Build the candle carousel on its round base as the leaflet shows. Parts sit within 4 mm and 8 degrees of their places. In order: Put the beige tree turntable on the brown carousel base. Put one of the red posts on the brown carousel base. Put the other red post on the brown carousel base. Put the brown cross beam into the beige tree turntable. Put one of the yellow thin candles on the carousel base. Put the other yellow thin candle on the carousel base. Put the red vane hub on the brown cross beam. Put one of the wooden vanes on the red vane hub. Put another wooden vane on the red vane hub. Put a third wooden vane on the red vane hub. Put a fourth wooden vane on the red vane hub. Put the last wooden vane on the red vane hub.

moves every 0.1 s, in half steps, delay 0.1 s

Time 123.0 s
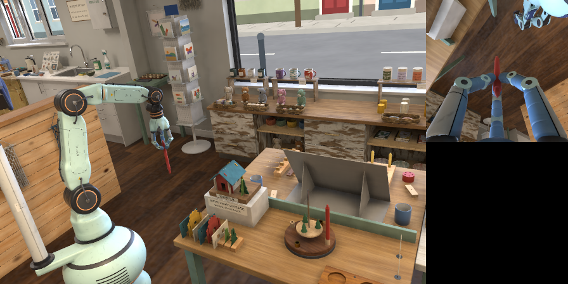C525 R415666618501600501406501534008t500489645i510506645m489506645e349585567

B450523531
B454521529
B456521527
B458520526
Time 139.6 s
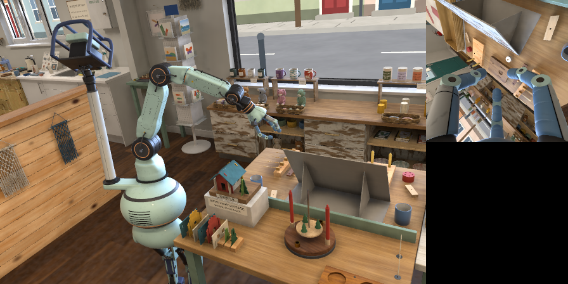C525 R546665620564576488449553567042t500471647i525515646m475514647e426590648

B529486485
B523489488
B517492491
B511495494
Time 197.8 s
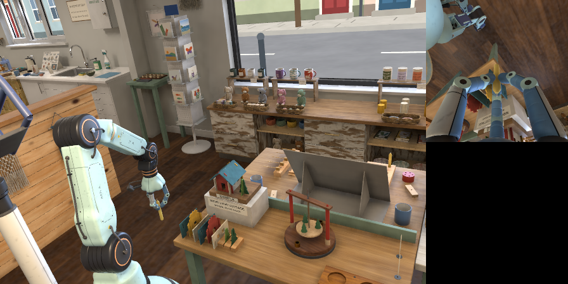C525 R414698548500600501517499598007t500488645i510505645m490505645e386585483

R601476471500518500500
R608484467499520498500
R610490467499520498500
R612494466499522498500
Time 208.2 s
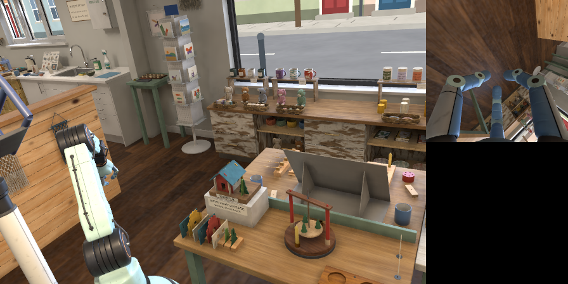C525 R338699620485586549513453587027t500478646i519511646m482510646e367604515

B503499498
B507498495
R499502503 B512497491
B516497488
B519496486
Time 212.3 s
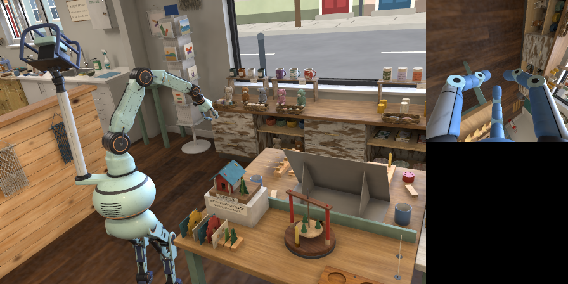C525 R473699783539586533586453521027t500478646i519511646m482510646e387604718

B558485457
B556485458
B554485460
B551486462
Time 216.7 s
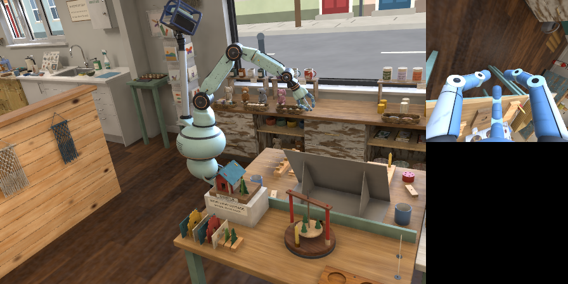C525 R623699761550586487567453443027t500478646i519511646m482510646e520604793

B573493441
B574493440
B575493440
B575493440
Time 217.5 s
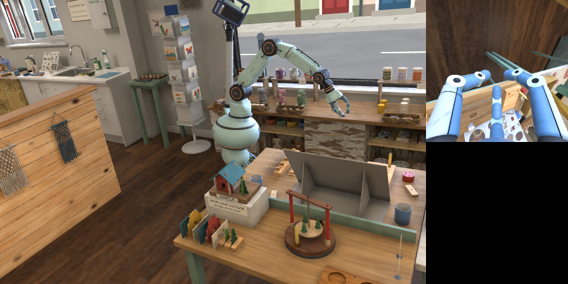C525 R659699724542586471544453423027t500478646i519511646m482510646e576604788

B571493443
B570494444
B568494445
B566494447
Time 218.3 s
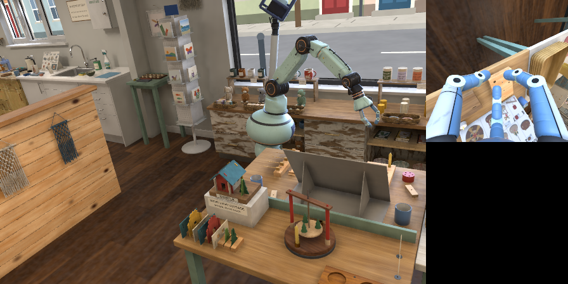C525 R681699675529586458514453413027t500478646i519511646m482510646e622604766

B553496457
B550496460
B547496462
B544497465
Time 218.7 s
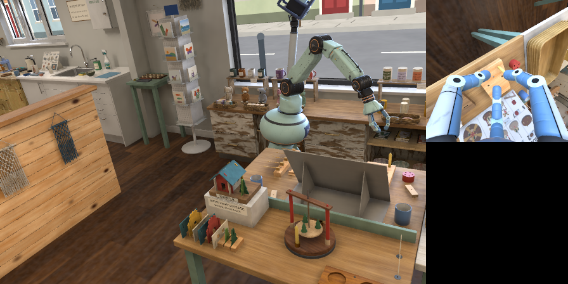C525 R684699656524586455502453412027t500478646i519511646m482510646e638604754

B541497468
B536498472
B531498475
B527498478
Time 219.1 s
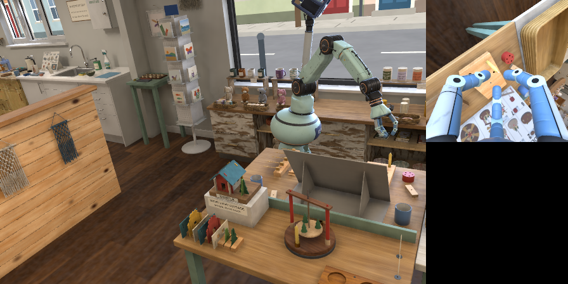C525 R685699641519586453494453412027t500478646i519511646m482510646e649604743

B524499481
B520499484
B515499488
B511500491
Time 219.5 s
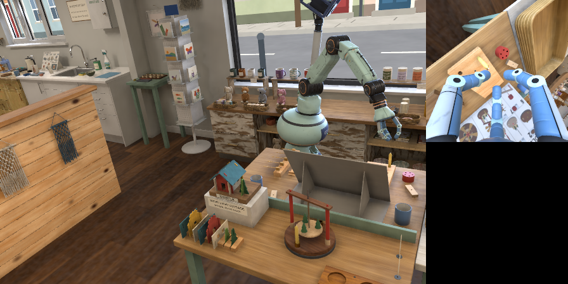C525 R685699632516586452489453412027t500478646i519511646m482510646e655604736

B507500494
hold
hold
hold
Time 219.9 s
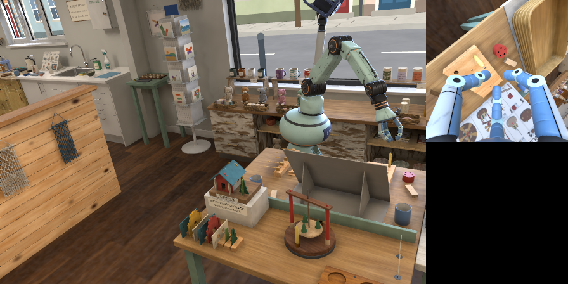C525 R684699629515586451487453413027t500478646i519511646m482510646e656604734

R499506498508500503500
R500512496518500505500
R501518493527500508500
R499520492537500510500
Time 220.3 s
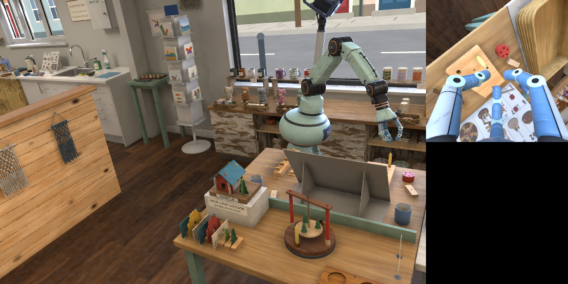C525 R684700629513589457488458410027t500478646i519511646m482510646e657606731

R499522492541500513500
R499522494541500513500
R500522496535502511500
R500522496530502509500
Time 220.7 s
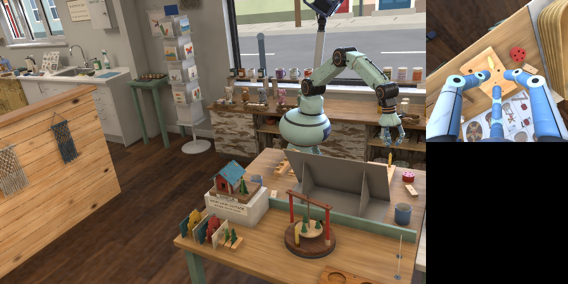C525 R684704628506598480490481402027t500478646i519511646m482510646e659620719

R499522498518500507500
R500520500508500503500
R500510500
hold
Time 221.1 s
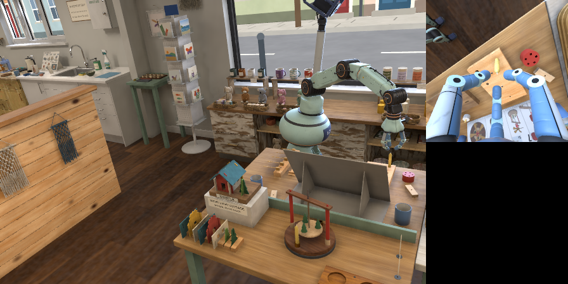C525 R683710628500600499490499401027t500478646i519511646m482510646e660633711

hold
hold
R500510500
R500522500
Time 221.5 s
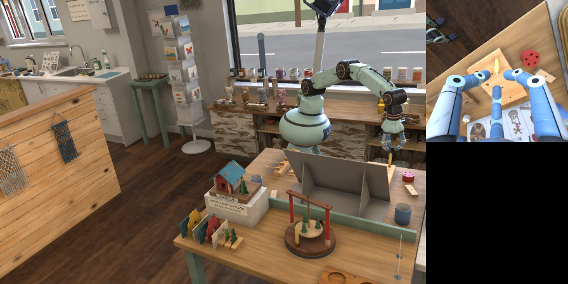C525 R683710628500600499490499401027t500478646i519511646m482510646e660633711

R500534500
R501538497
R500542500
R500540500
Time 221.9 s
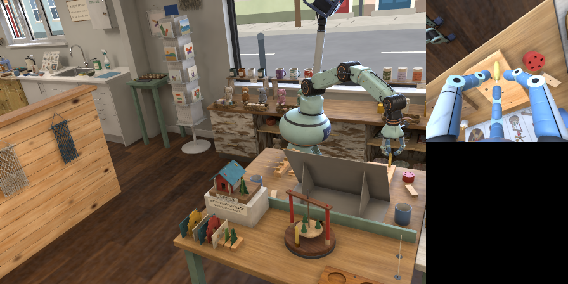C525 R683718628500600499490499401027t500478646i519511646m482510646e661635710

R500532500
R500522500
R500512500
hold
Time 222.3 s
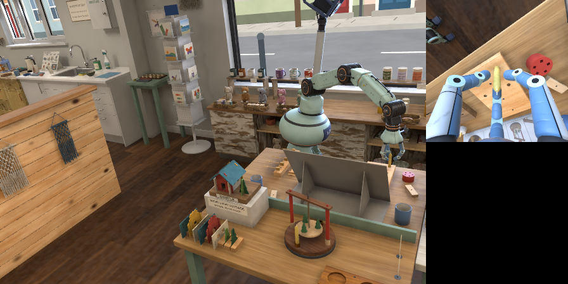C525 R683724628500600499490499401027t500478646i519511646m482510646e661638709

hold
Rt500505500i495497500m504498500
Rt500503500i498499500m501499500
Rt500507497i491495496m509495496
Rt500504500i496498500m504498500
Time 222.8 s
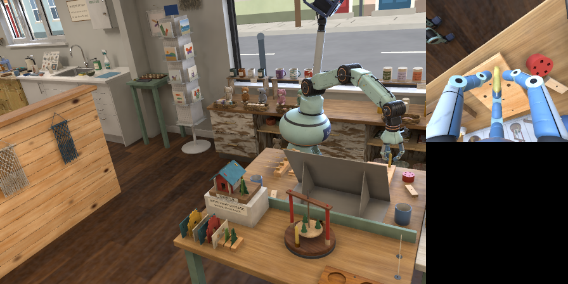C525 R683724628500600499490499401023t500481646i517510647m483510646e661638709

Rm502499501
Rt500501502i499499502m501500502
Rt500503501i497498501m503498501
Rt500506497i493496496m507496496
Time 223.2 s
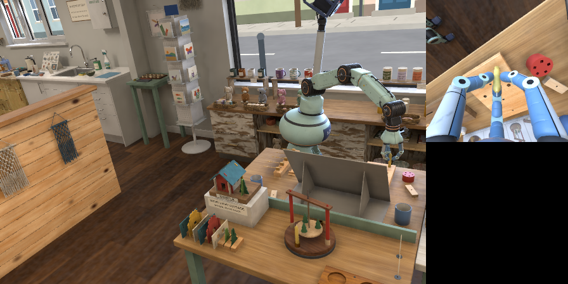C525 R683724628500600499490499401013t500485646i513507646m487507646e661638709

Rt500512493i484491490m516491490
Rt500515492i481489487m519489487
hold
Rt500515492i480489486m519488487
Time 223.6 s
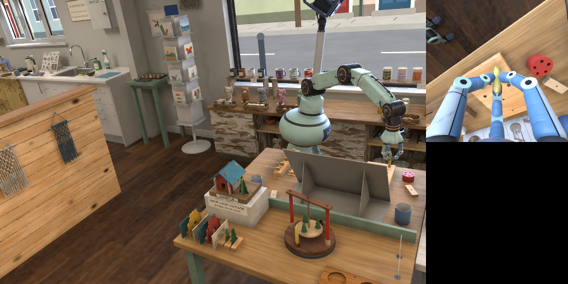C525 R683724628500600499490499401007t500488645i510506646m490506645e661638709

hold
hold
R500488500i480490487m518489488
R500476500m517489488
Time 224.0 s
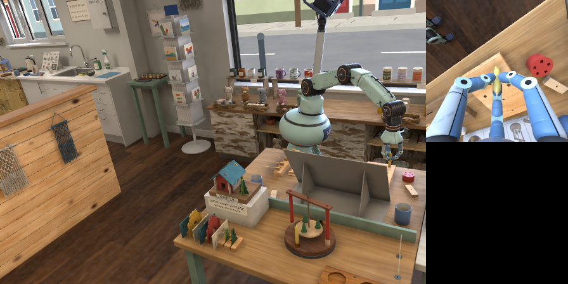C525 R683724628500600499490499401007t500488645i510505645m491506645e661638709

R500468500
R498464501
R493458505500502500500
R483452512500506500500
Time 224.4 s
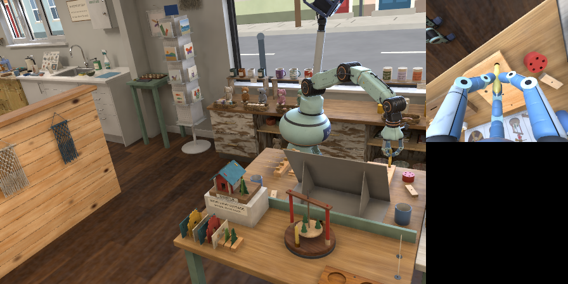C525 R683719628500600499490499401007t500488645i510505645m491506645e661636710

R466444526500512500500
R446442541502516499500
R430444553502518499500
R419450558501522502500
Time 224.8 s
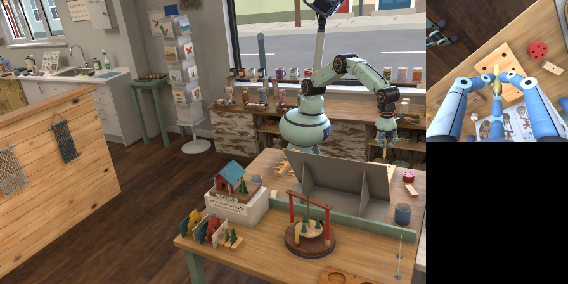C525 R676706633501600498482499402007t500488645i510505645m491506645e657623716

R414458562501526502500
R413462565503528501500
R413466565503530501500
R412468563501530502500
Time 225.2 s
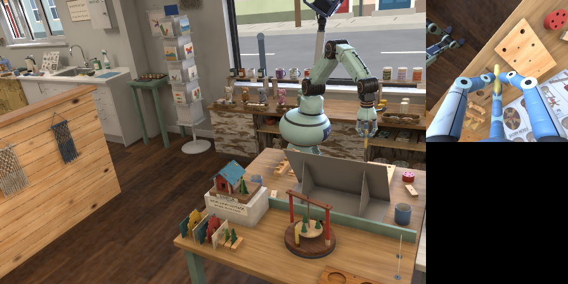C525 R657697647501600498464499407007t500488645i510505645m491506645e649606729

R410472564501530502500
R409472567503532501500
R409474567503532501500
R411476566503530501500
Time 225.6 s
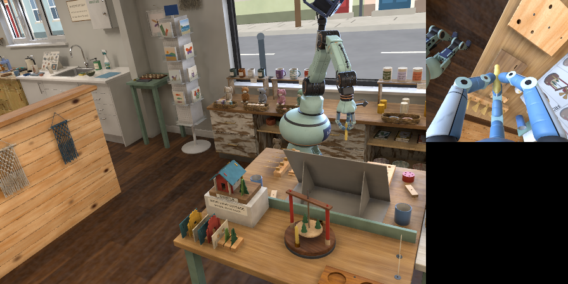C525 R638690661500600498443499418007t500488645i510505645m491506645e642596742

R411476566501528502500t500514492i480491487m516488488
R410476564501526502500
R408476565503524501500
R414480562503522501500
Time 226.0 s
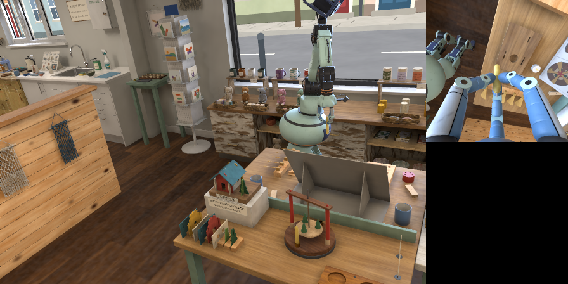C525 R618685675500600498427499432007t500488645i510506645m490506645e637589754

R424482556501516502500
R439486545501512502500
R457490530503508501500
R473494518503504501500
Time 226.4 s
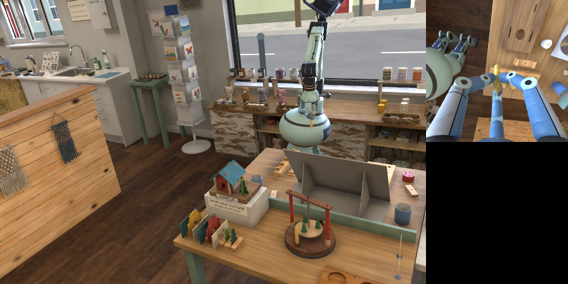C525 R602681687500600498419499442007t500488645i510506645m490506645e634586762

R486498508
hold
hold
hold
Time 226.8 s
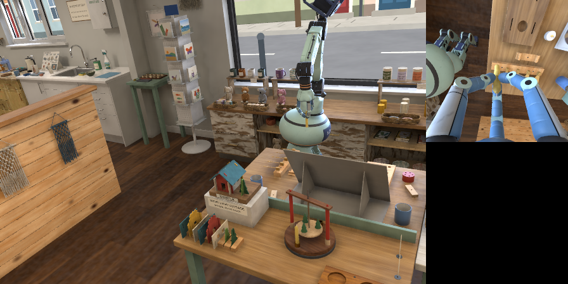C525 R598681690500600499418499443007t500488645i510506645m490506645e634586762

B499500501
B495501506
B489501512
B483502519
B477503525
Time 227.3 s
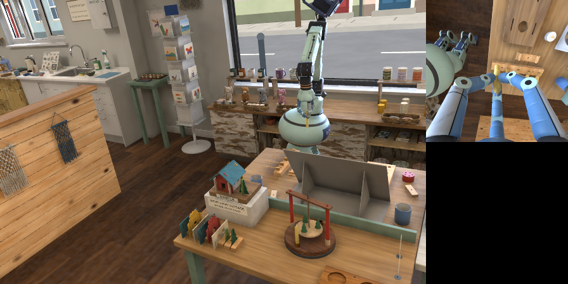C525 R599681690499600499419499442007t500488645i510506645m490506645e632586764

R498498501 B472503532
B466503538
B461503543
B457504548
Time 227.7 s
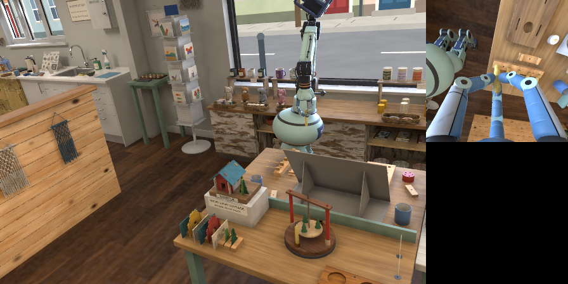C525 R598680694499600499424499434007t500488645i510506645m490506645e625586771

B452504554
B448504559
B444504563
B440504567
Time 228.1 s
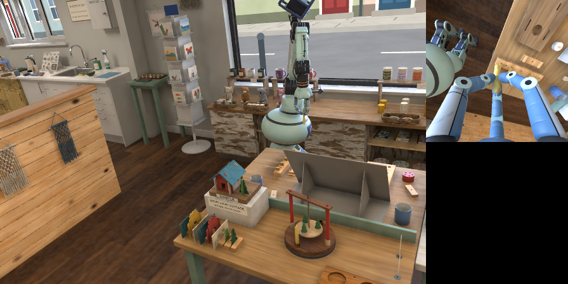C525 R597680701499600499436499423007t500488645i510506645m490506645e611586781

B436504571
R497500499499500498500 B434504574
B432504577
R499502498 B430504579
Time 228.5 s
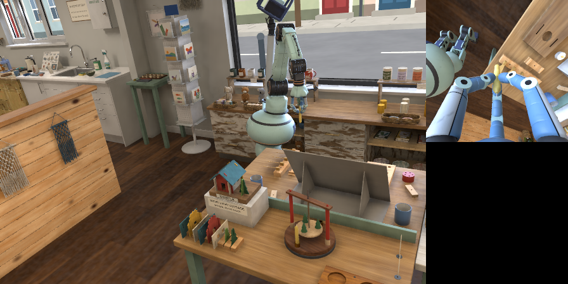C525 R593680710500600499454499411007t500488645i510506645m490506645e590586791

B429504580
B428504581
B427504582
B426504583
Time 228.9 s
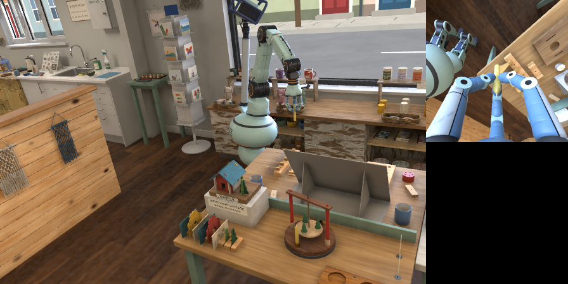C525 R587680719501600499477499403007t500488645i510506645m490506645e565586796

B427504582
B428504580
B430504578
B432504576
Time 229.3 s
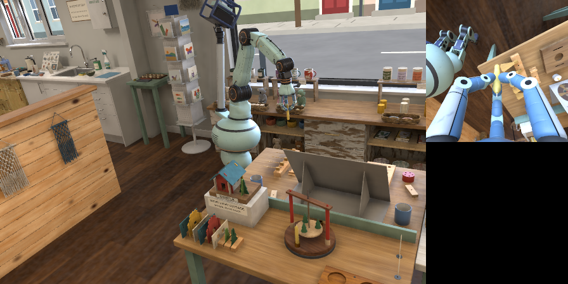C525 R579680725501600499502499400007t500488645i510506645m490506645e538586795

B434504575
R502500499 B435504573
B439504568
B442504565
